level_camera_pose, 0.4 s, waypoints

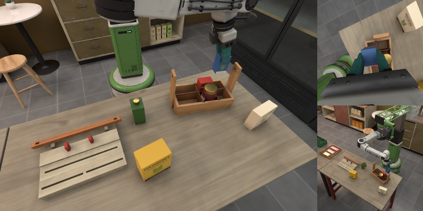R 251 368 581, 26 96 5, 18 0 -98, 38. Base. Camera 571, -1 75 66, 100 1 0
R563592395526596505518500402038 B500500500

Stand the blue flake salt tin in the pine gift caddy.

R566599395527596505518500402001
